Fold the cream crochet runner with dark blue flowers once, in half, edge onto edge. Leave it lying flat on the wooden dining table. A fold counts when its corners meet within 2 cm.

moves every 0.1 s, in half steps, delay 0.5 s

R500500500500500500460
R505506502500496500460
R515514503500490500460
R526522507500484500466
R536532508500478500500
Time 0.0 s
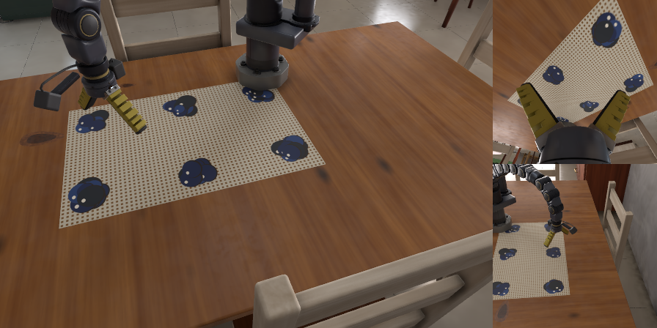C547 R441592360500600500414500551088e464523398

R547542511500472500500
R552546513498468501500
R556550516500466500500
R556550516500464500500
R557550513500464500500
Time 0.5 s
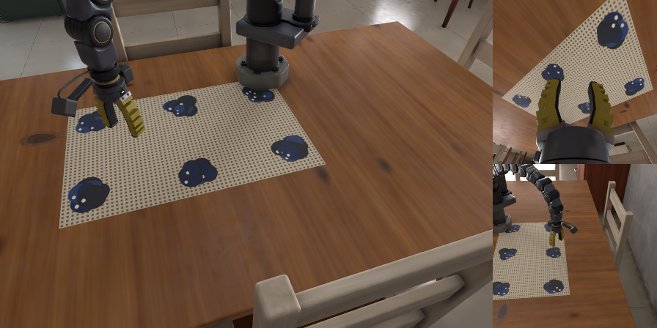C547 R445596362500600500410500543042e465523398

R556550516500466500500
R556550516500466500500
R555550514500464500500
R553548515500466500500
R548542513500470500500
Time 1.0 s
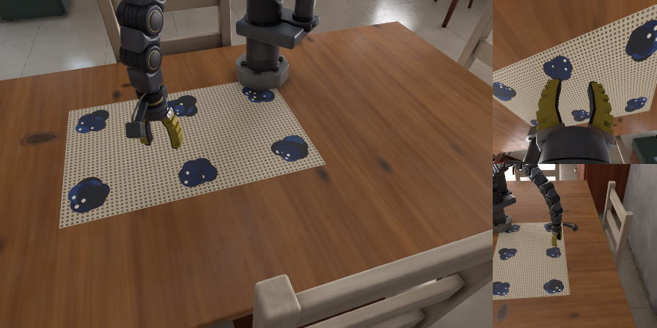C547 R461611366500600500400500509042e475526397

R539534509500476500500
R528526510500484500500
R516516505500490500500
hold
hold
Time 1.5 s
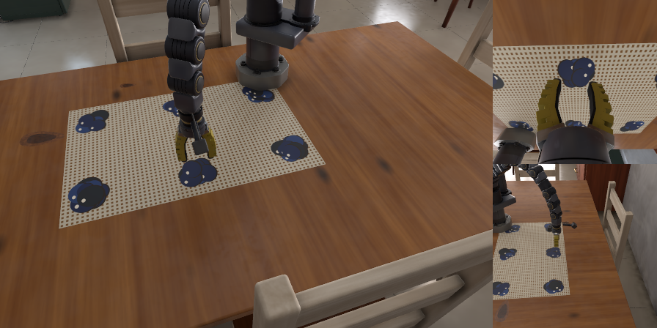C547 R474623370500600500402500480042e483531395

R500502500
R500514500
R500526500
R500536500
R500540500
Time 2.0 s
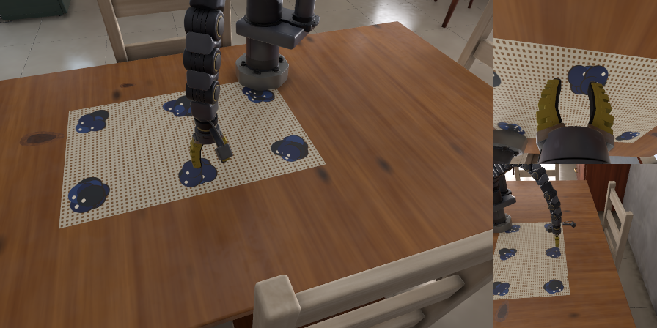C547 R480628372500600500405500469042e487535393

R500532500
R499522503
R499512503
R500504500
hold
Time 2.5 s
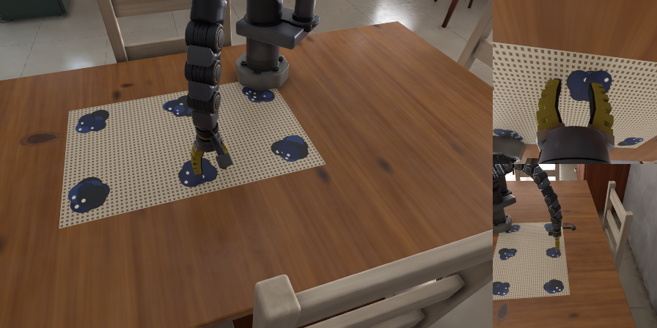C547 R480635372500600500405500469042e486541391

hold
R500502500
R500504500
hold
hold
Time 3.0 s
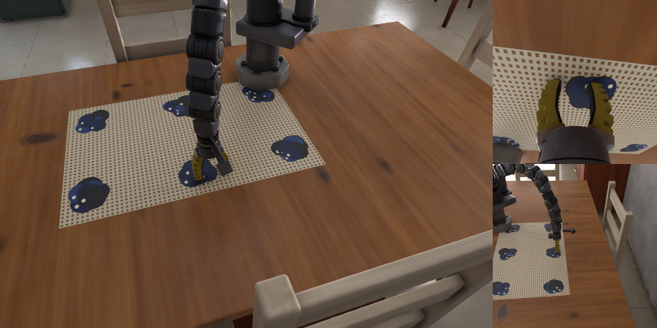C547 R480639372500600500405500469042e486544390

R508502485
R516504466
R524504451
R530502441
R533502435
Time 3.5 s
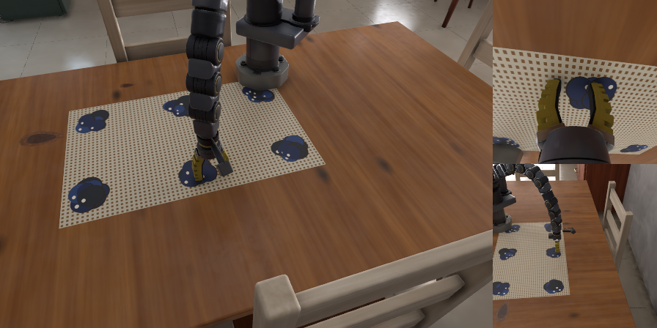C547 R480639372500600500405500469042e486544390

R534502432
R534502432
R532502433
R531502434
R531502434498502501500
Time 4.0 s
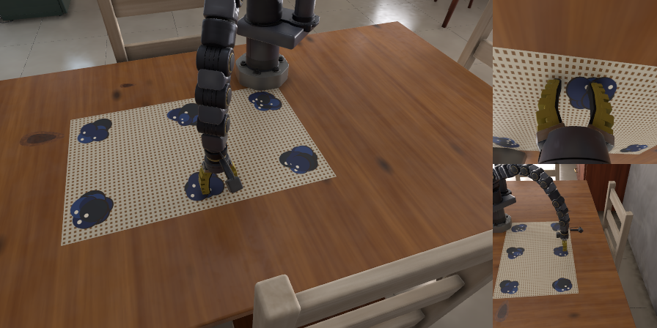C547 R485639360500600500405500469042e490547386

R531502438
R527504445
R520502457e524550485
R514502470e522540491
R506502486
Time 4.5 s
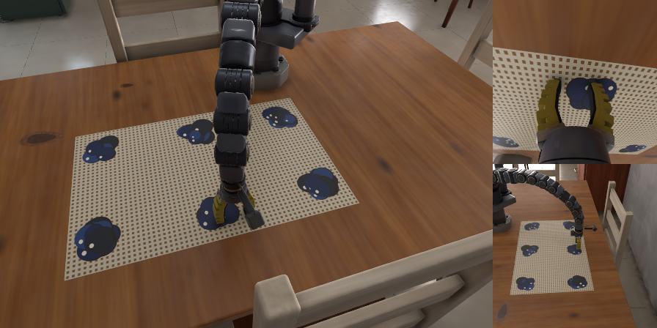C547 R495639342500600501405500469042e497556378

hold
R500502500
hold
R498498501500500500490
R497478504500500500490
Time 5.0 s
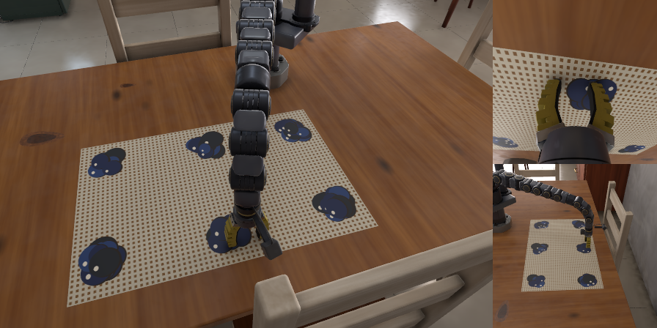C547 R501639329500600500405500469042e503570374

R488458507500500500490
R461456521500500500490
R433470540
R416476547
R411482550
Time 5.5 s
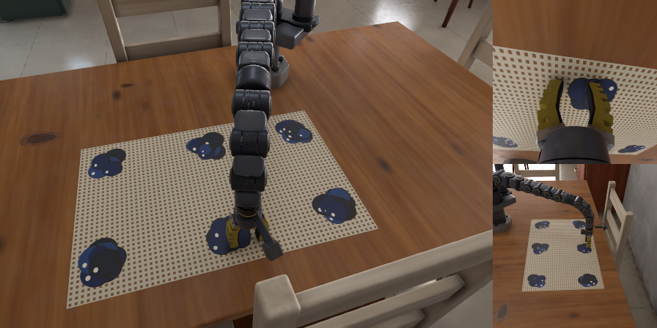C547 R501638330500600500405500469034e503567374

R408486553
R409486551
R409492555
R408492553
R408494553
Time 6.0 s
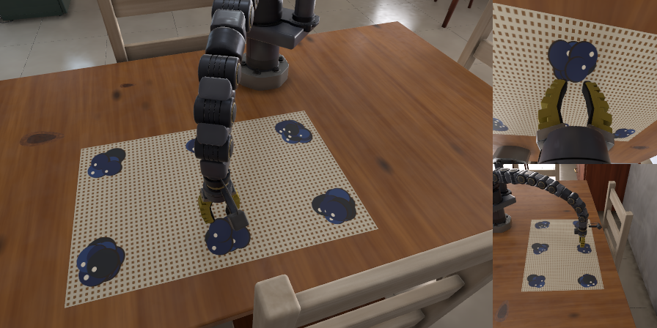C547 R485629338500600500405500470026e494553377

R408496553
R408498553
R408500553
R409502555
R411504554501500502500
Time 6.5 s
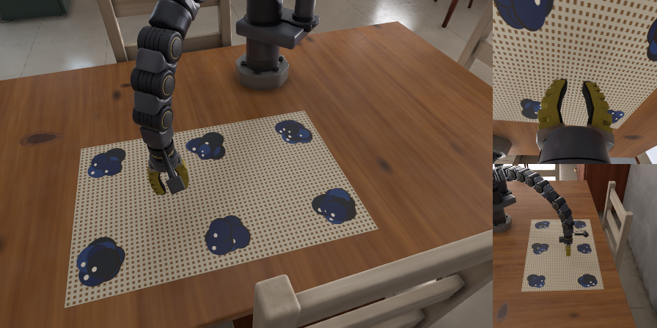C547 R457626354500600500405500470026e472545388

R408504553
R408506553
R409508555
R410508552
R417510549
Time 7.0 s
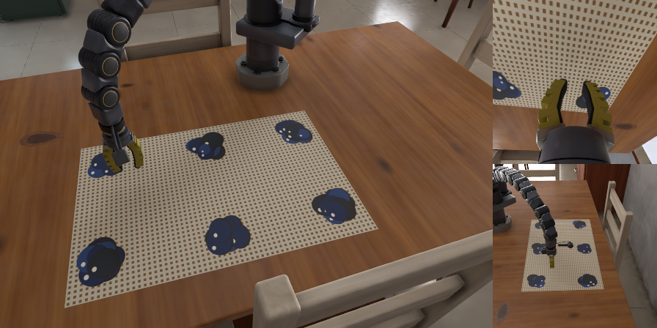C547 R434626367500600500405500470026e458545396

R428512543
R445508534
R463506524
R481504510
R494500501
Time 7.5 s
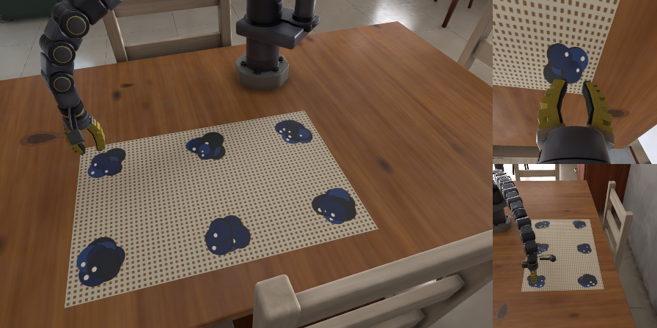C547 R407629383500600500405500469026e439553408

hold
R501500502
R501502502
R504510507500502500500
R507520512500506500500
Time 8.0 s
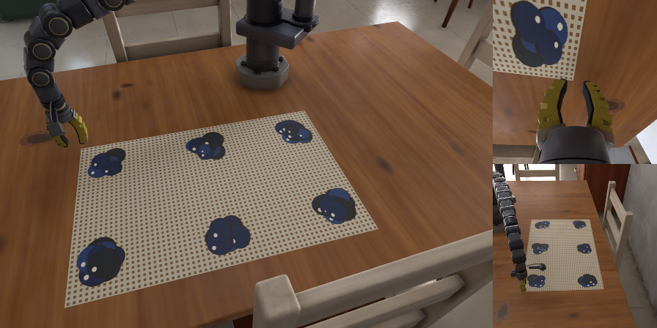C547 R398630388500600499405500469026e434558412

R507528512500506500500
R507534510500504500500
R506530506
R503520501
R500510500
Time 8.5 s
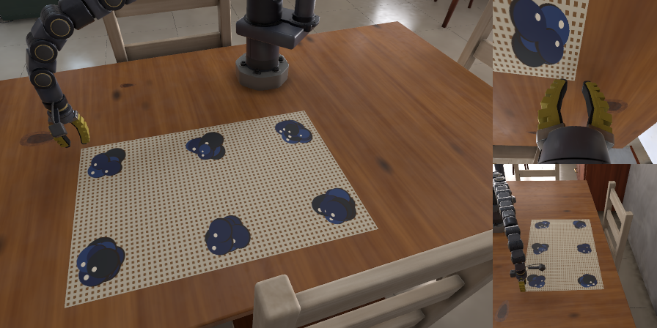C547 R398633390500600500404500472026e434558412

hold
hold
R503502501501500502494
R503502501501500502490
R504502503
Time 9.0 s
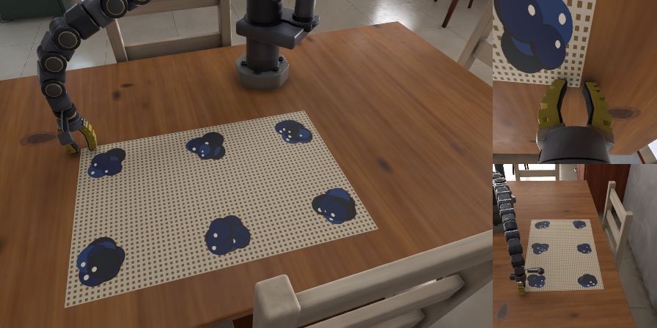C547 R399639391500600500404500473026e434562413

R503500501500500500494
R504500500
R504500500500500500495
R505500502
R505500502500500500495
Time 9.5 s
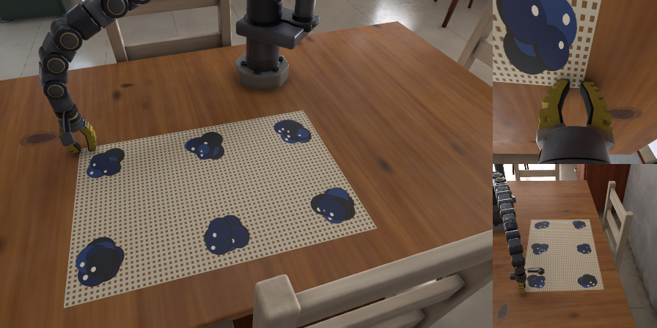C547 R400639391500600500404500473017e434561413

R507500501500500500495
R507500501
hold
R501500502500500500495
hold
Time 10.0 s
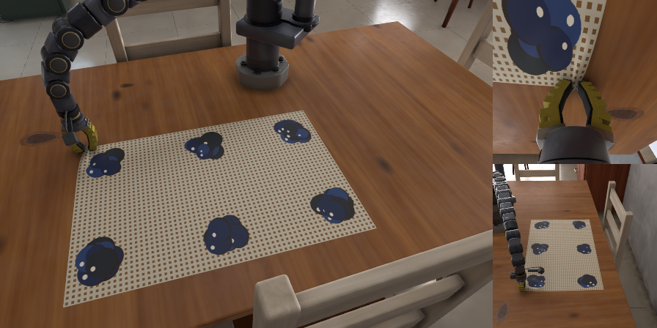C547 R401639392500600500404500473006e434561413

hold
hold
hold
hold
R502490499
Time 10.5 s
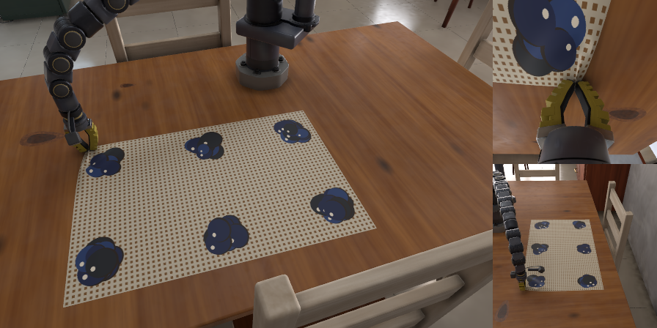C547 R402639392500600500404500473000e435559413

R504478498
R504470495
R507466496
R509466495
R507472496
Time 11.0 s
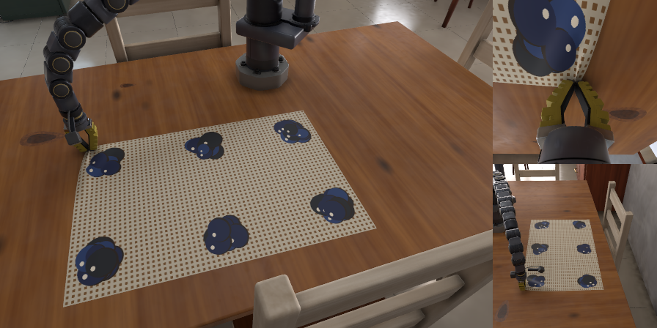C547 R402639392500600500404500473000e435559413

hold
R503498501
hold
hold
hold
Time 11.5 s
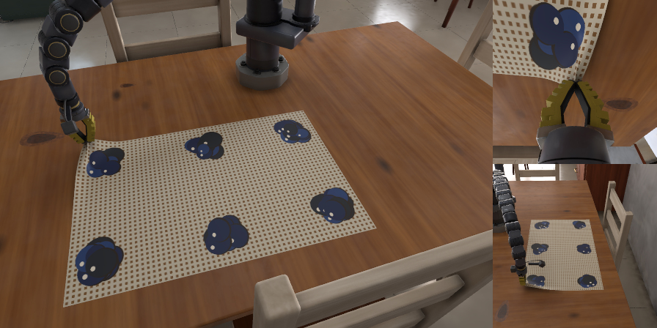C547 R404630391499600500404499473000e436552413

R513496491
R529490482
R546484471
R559480462
R574478456499500498500
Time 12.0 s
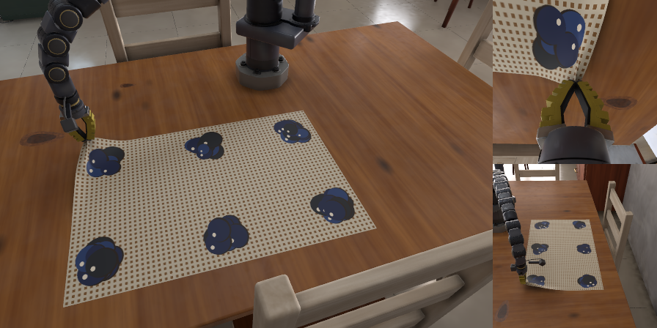C547 R404629391500600500404500473000e436550413

R584478453
R586480452
R588482453
R591484458
R595488461
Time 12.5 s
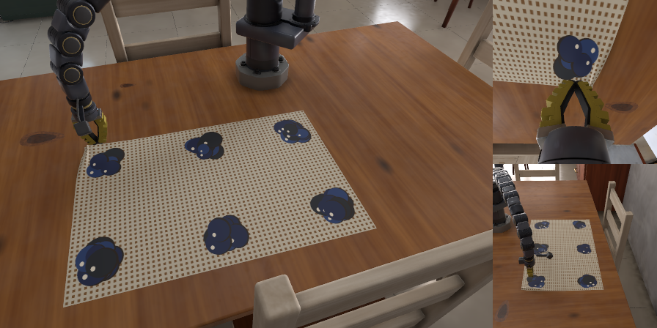C547 R419625383500600500404500473000e445543408

R595494465
R597500473499500498500
R599500481
R600498488
R603502497
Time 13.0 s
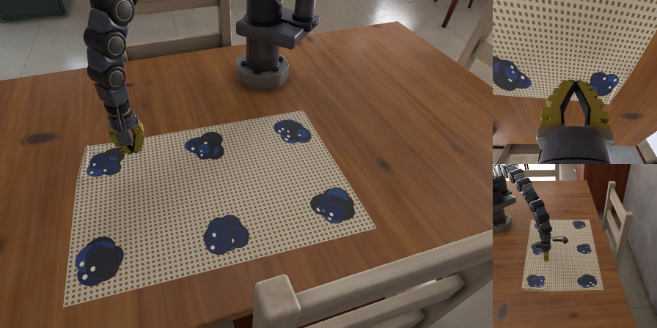C547 R444620371500600500404500474000e461535400

R601504503
R601506515
R599504520
R596502528
R593502534
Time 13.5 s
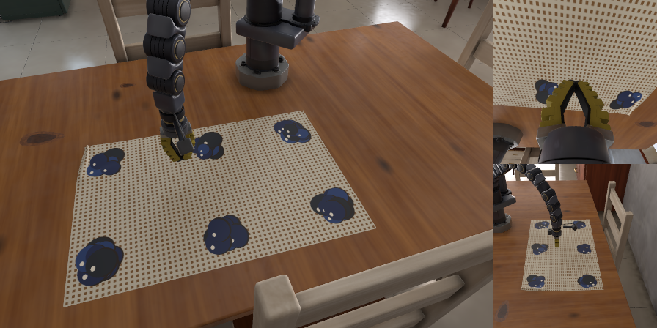C547 R471620367500600500404500474000e481531394

R594502541
R591500542499498498500
R582500543
R571500539
R553500531502500499500
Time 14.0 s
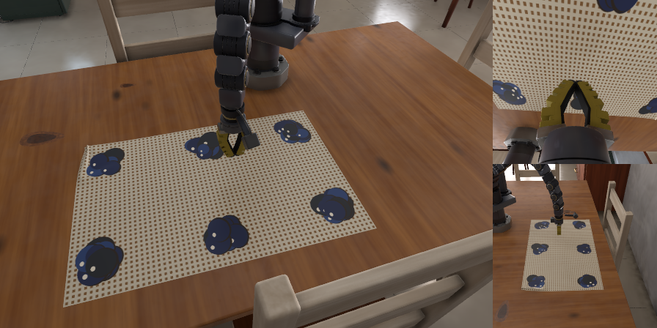C547 R498622374499600500403499474000e502528395

R536500521
R518500513
hold
R500500500
R500500500
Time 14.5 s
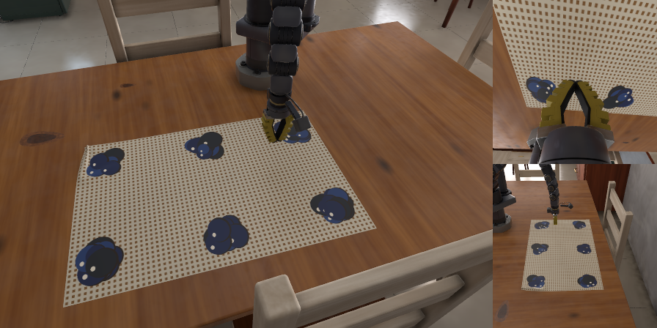C547 R518621385500600500404500474000e519525400

R498500501500500500528
R483500502
R463500504
R441500504
R421500506
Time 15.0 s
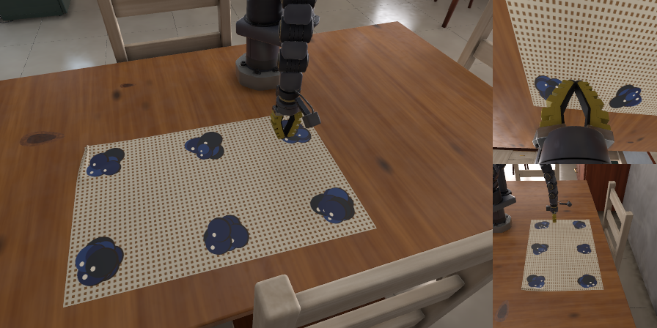C547 R520621387500600500404500474000e521525401

R406500507
R397500507
R395500506
R395500506
R394500509
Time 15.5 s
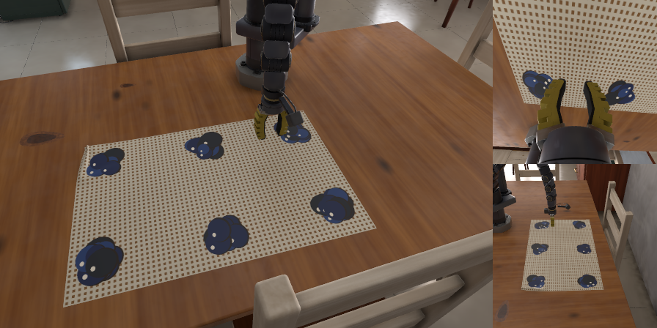C547 R510621388500600500404500474030e514525401

R394500509
R395498506499500503500
R393500507
R395502511
R395500506
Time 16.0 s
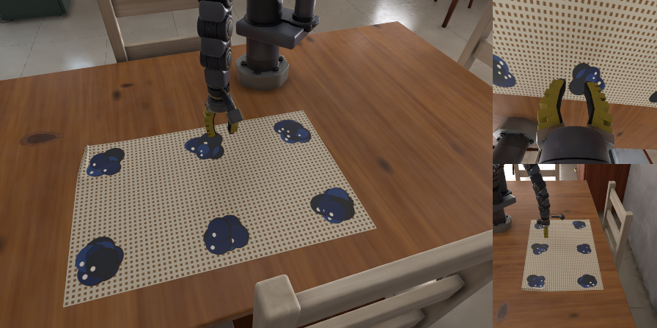C547 R479622390501600501404501473030e484525404

R395502506
R395504506501502502500
R396510508
R397514507
R398518509
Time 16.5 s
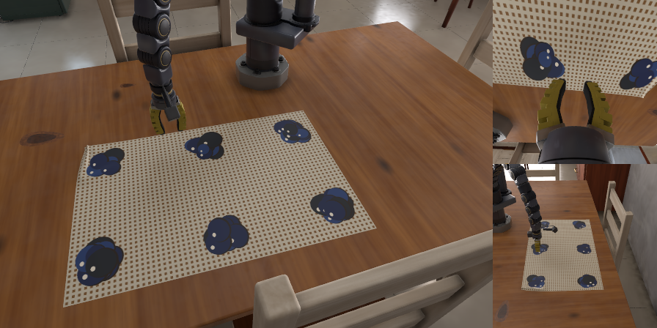C547 R453622391500600500404500473030e465527410

R397520507
R408522506
R419520505
R437516502501500502500
R458514502
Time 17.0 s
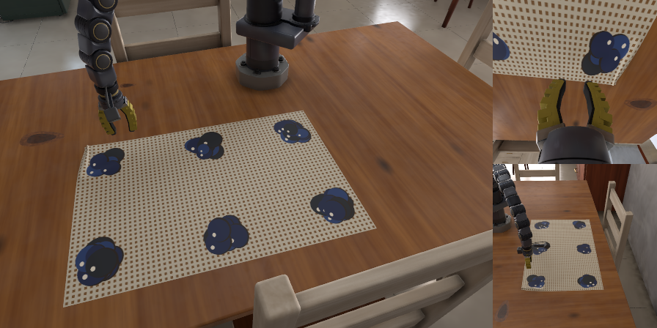C547 R421624393500600500404500474030e444538415

R479506500
hold
R499500498
R500500500
R499500498
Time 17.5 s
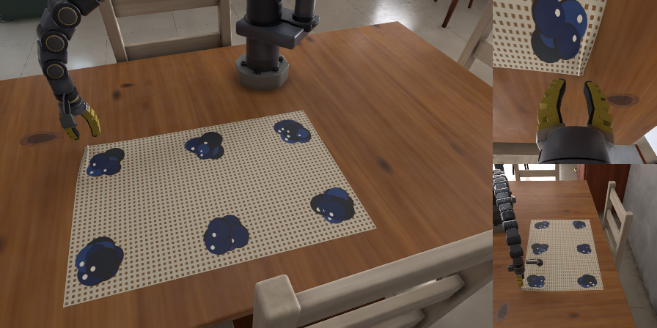C547 R402629393500600500404500474030e436550415

R500510491
R501522486
R503532485
R503536489
R500530496
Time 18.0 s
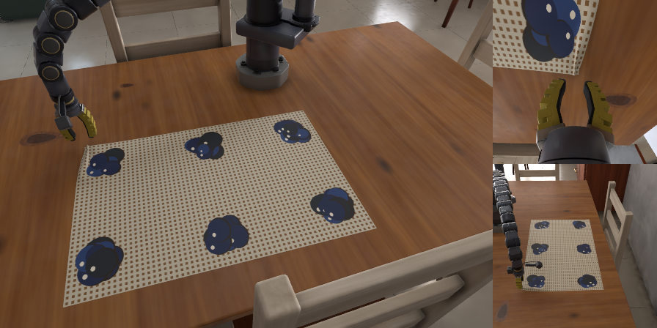C547 R401630393500600500404500474030e435553414

R499520498498500501494
R502512499
R503504501500500500493
R504502503
R504502503500500500494
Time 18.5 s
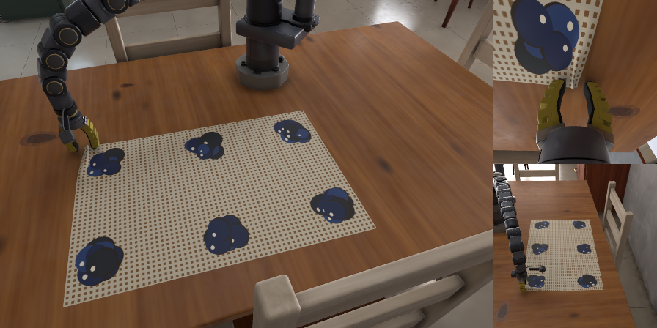C547 R401637390500600501404501474030e435559412

R505502502
R505502502500500500493
hold
R504500500500500500495
R505500502
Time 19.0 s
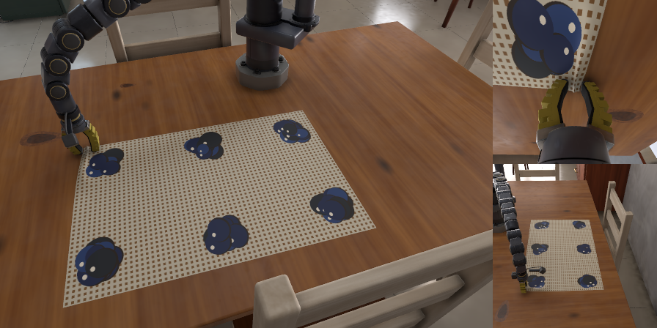C547 R402639390500600500404500474019e435561412

R505500502500500500495
R508500502500500500495
R507500501
R503500501
hold
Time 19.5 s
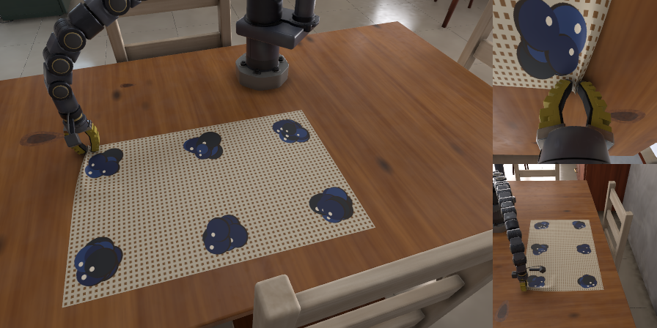C547 R403639390500600500404500474010e435560412

hold
hold
hold
R502488499
R505476497
